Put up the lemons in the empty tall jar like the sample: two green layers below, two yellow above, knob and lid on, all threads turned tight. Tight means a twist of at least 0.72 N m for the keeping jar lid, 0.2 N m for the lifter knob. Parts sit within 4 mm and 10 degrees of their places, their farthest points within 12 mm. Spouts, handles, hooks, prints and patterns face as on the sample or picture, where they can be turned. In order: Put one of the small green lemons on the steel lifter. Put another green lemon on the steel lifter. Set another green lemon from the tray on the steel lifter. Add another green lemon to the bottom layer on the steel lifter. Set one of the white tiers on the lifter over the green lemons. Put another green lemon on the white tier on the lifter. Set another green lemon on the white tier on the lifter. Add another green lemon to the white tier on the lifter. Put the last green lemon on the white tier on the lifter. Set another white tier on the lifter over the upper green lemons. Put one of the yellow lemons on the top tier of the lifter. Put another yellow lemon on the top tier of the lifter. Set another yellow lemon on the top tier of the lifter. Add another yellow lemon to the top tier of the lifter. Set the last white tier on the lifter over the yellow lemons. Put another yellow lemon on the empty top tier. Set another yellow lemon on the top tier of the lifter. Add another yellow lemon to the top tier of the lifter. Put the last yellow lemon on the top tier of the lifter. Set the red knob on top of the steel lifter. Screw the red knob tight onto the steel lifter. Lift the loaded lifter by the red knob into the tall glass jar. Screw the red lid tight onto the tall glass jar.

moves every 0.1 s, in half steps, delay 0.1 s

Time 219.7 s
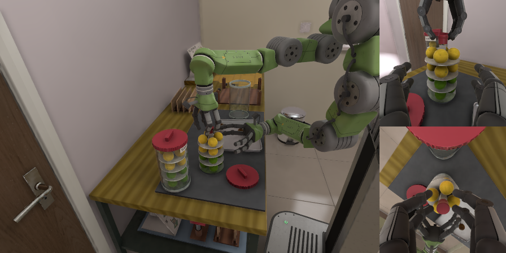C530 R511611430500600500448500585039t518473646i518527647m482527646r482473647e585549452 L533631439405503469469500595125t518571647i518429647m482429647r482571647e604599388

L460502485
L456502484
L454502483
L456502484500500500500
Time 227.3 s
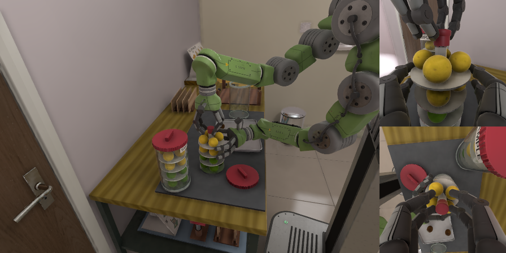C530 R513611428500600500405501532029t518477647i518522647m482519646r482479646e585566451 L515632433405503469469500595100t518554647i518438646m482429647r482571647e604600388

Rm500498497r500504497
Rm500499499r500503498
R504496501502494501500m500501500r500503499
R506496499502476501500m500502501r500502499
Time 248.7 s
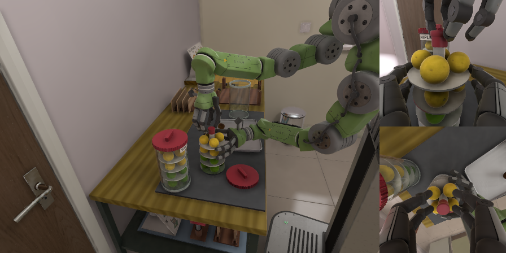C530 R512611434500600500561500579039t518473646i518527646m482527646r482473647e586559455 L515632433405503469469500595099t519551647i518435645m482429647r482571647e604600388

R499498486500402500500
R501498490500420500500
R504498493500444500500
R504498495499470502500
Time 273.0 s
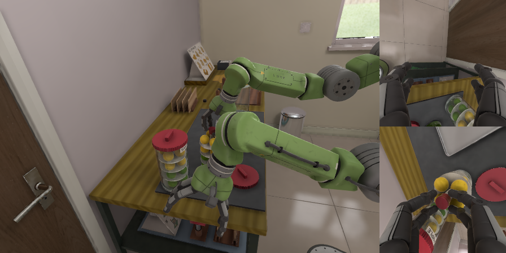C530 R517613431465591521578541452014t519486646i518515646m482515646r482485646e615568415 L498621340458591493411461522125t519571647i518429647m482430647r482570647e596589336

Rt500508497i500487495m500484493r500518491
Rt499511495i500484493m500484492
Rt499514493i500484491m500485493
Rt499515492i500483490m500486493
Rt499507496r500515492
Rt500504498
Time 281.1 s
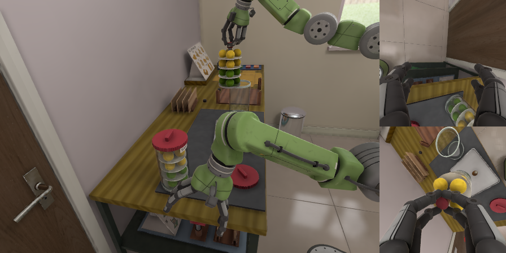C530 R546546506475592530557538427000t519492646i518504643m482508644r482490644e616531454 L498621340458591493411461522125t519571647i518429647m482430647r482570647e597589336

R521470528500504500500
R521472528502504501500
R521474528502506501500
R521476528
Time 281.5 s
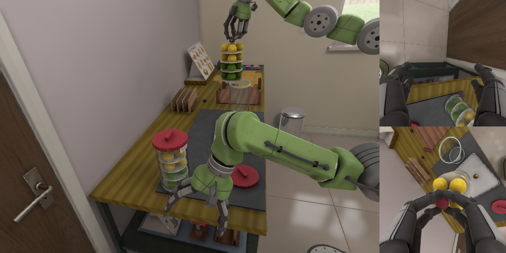C530 R549541513476592530555539426000t519492646i518504643m482508644r482490644e617526458 L498621340458591493411461522125t519571647i518429647m482430647r482570647e597589336

R523478529500504500500
R526480532502506501500
R528486539502506501500
R533492545500504500500
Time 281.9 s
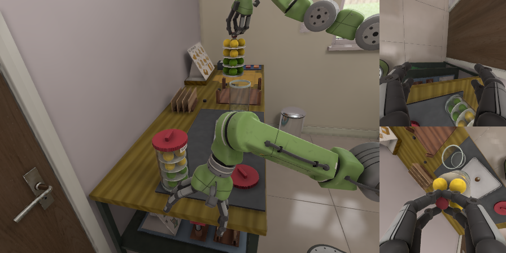C530 R553537521478592532552539424000t519492646i518504643m482508644r482490644e619522461 L498621340458591493411461522125t519571647i518429647m482430647r482570647e597589336

R536504551500504500500
R538516555502504501500
R535530552502504501500
R531538547
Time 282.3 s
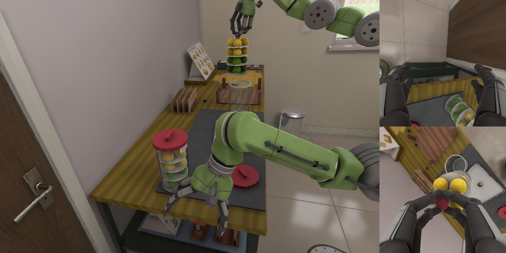C530 R560540532479592532549538422000t519492646i518504643m482508644r482490644e622522467 L498621340458591493411461522125t519571647i518429647m482430647r482570647e597589336

R528544541500502500500 L503498497
R525544539
R521538531
R518528523
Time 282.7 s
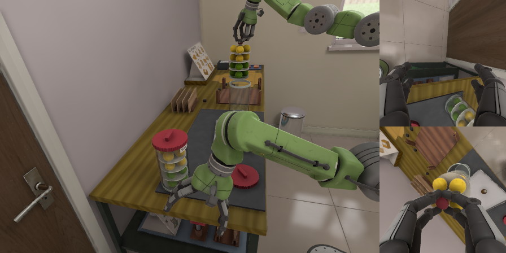C530 R565551543480592532548538421000t519492646i518504643m482508644r482490644e626527472 L498621341458591493411461522125t519571647i518429647m482430647r482570647e597589336

R512510510
hold
hold
hold
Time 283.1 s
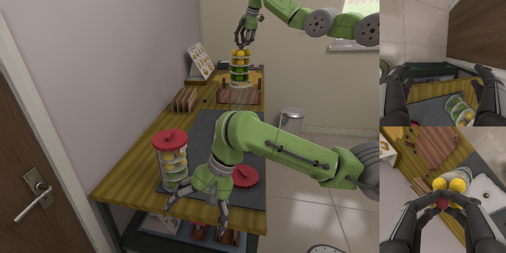C530 R567555547479592532548538421000t519492646i518504643m482508644r482490644e627530474 L498620341458591493411461522125t519571647i518429647m482430647r482570647e597589336

R502492494
hold
hold
hold
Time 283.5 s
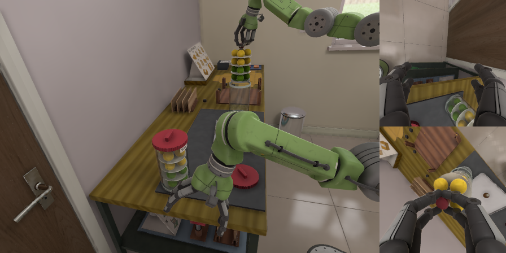C530 R567555547479592532548538421000t519492646i518504643m482508644r482490644e627529474 L498621340458591493411461522125t519571647i518429647m482430647r482570647e597589336

hold
hold
hold
R505496494502502501500
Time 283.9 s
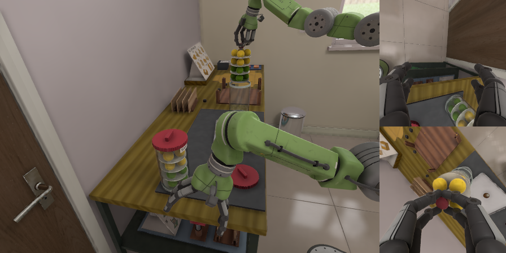C530 R567555547479592532548538421000t519492646i518504643m482508644r482490644e627530474 L498621340458591493411461522125t519571647i518429647m482430647r482570647e597589336

R504502495503506500500
R504504495501506498500
R504500495501504498500
R504498495503502500500
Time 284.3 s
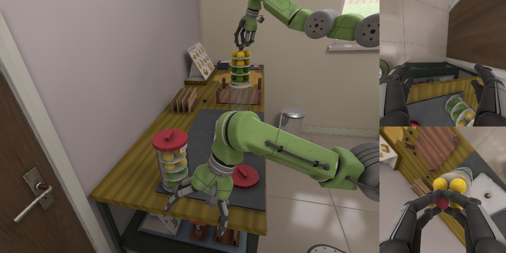C530 R567557547481592534546539420000t519492646i518504643m482508644r482490644e627531474 L498620340458591493411461522125t519571647i518429647m482430647r482570647e597589336

hold
hold
hold
hold
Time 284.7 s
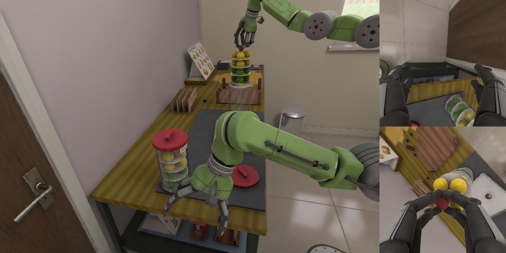C530 R567558547481592535545539420000t519492646i518504643m482508644r482490644e627532473 L498621340458591493411461522125t519571647i518429647m482430647r482570647e597589336

hold
R504492493
hold
R504492493500500500500
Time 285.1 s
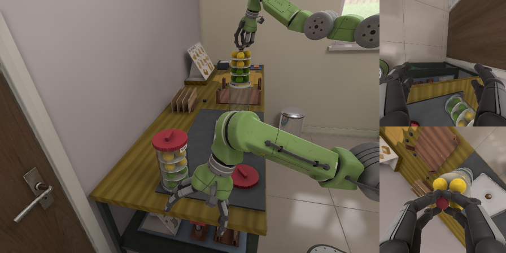C530 R567558547481592535545539420000t519492646i518504643m482508644r482490644e627532473 L498621340458591493411461522125t519571647i518429647m482430647r482570647e597589336

hold
hold
hold
hold
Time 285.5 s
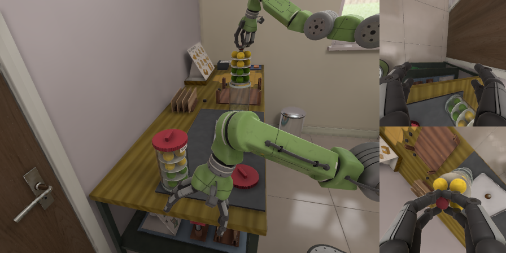C530 R567558547482592535545539420000t519492646i518504643m482508644r482490644e626532473 L498621340458591493411461522125t519571647i518429647m482430647r482570647e597589336

hold
hold
hold
hold
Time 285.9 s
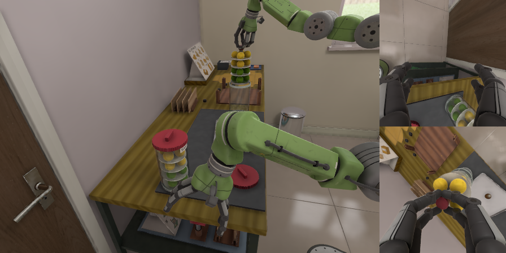C530 R567558547482592535545539420000t519492646i518504643m482508644r482490644e626532473 L498621340458591493411461522125t519571647i518429647m482430647r482570647e597589336

R504496495500502500500
R504502495500504500500
R504506495
R504510495
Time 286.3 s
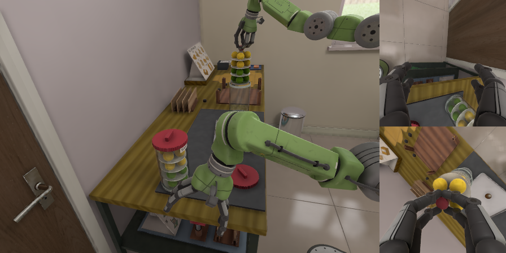C530 R567558547482592535544539419000t519492646i518504643m482508644r482490644e626532473 L498620340458591493411461522125t519571647i518429647m482430647r482570647e597589336

R504510495
R504510495
R505508494
R505508494
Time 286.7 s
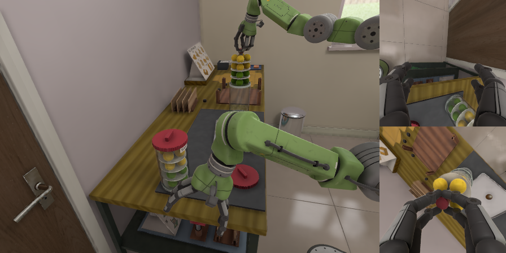C530 R567562547482592535544539419000t519492646i518504643m482508644r482490644e627535473 L498621340458591493411461522125t519571647i518429647m482430647r482570647e597589336

R504502495
hold
hold
hold
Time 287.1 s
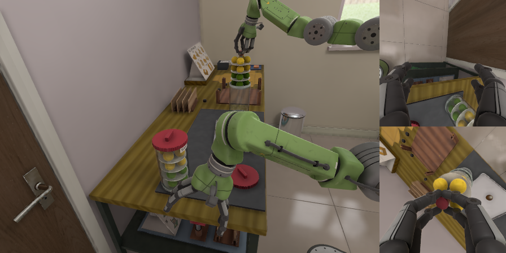C530 R567565547482592535544539419000t519492646i518504643m482508644r482490644e627536472 L498621340458591493411461522125t519571647i518429647m482430647r482570647e597589336

hold
hold
hold
R504504495500502500500
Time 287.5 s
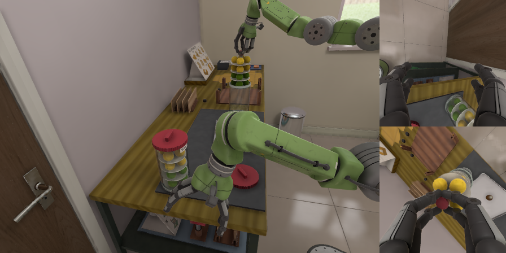C530 R567564547482592535544539419000t519492646i518504643m482508644r482490644e627536472 L498621340458591493411461522125t519571647i518429647m482430647r482570647e597589336

R504516495
R504528495
R504534495
R504542495
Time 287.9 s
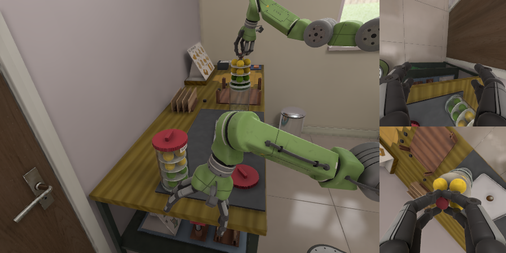C530 R567569547483592535543539419000t519492646i518504643m482508644r482490644e627539472 L498621340458591493411461522125t519571647i518429647m482430647r482570647e597589336

R504544495
R502546494
R504544495
R504546495
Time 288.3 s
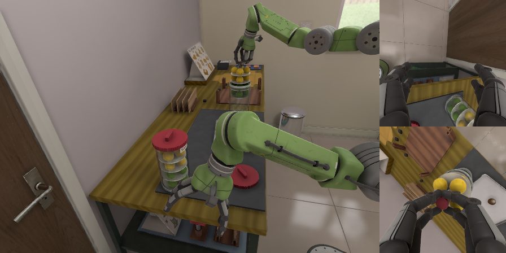C530 R567580547483592534543538418000t519492646i518504643m482508644r482490644e628546471 L498620340458591493411461522125t519571647i518429647m482430647r482570647e597589336

R504546495
R504546495
R504544495
R504546495
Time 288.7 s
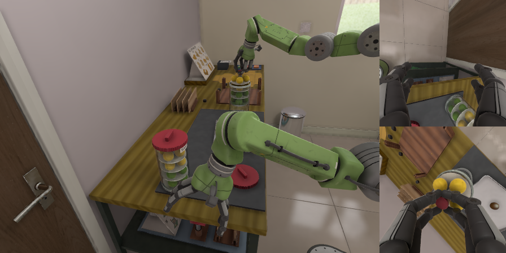C530 R567592547483592535543539419000t519492646i518504643m482508644r482490644e629551469 L498621340458591493411461522125t519571647i518429647m482430647r482570647e597589336

R504544495
R504542495
R503538497
R503528497
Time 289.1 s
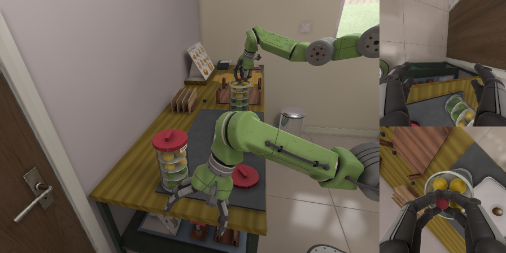C530 R567604547483592534543538418000t519492646i518504643m482508644r482490644e630556468 L498621340458591493411461522125t519571647i518429647m482430647r482570647e597589336

R502516494
R504510495
R504508495
Ri500493496
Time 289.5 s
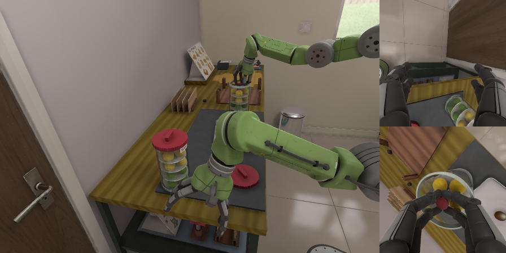C530 R567610547483592535543539419000t519492646i518504643m482508644r482490644e631557468 L498621340458591493411461522125t519571647i518429647m482430647r482570647e597589336

Ri500489494
R502498494501500498500i500485491
Ri500483490
hold
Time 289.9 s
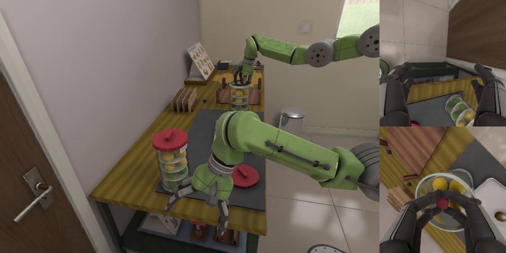C530 R567611547483592534543538418000t519492646i518505643m482508644r482490644e630557468 L498620340458591493411461522125t519571647i518429647m482430647r482570647e597589336

Rm500488494
Rt499493500i500501498m500511501r500491499
Ri500510501
Ri500511501m500510500r500492498
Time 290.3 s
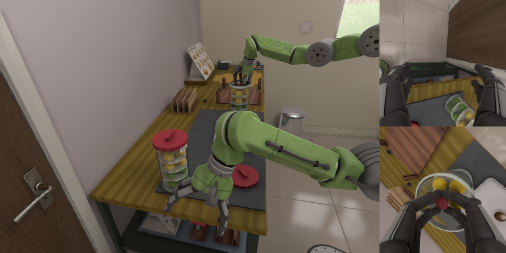C530 R567611547483592534544538418000t519490646i518505643m482509643r482487644e630556468 L498620340458591493411461522125t519571647i518429647m482430647r482570647e597589336

R504498495t500496501i500514503m500511500r500492499
Rt500499501i500517504m500512501r500499501
Ri500517504m500511501r500502501
Ri500510504m500508503
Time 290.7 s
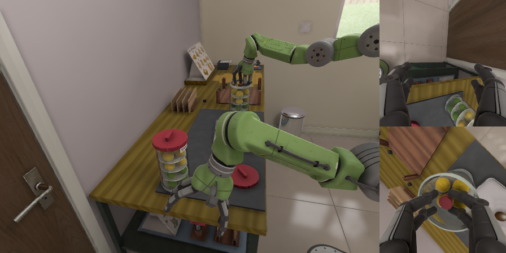C530 R567610547483592535543539419020t518485647i518521646m482519644r482480643e630556468 L498621340458591493411461522125t519571647i518429647m482430647r482570647e597589336

Ri500499502m500501503
Ri500495501m500493502
Ri500496501m500491501
Rm500491500r500501501
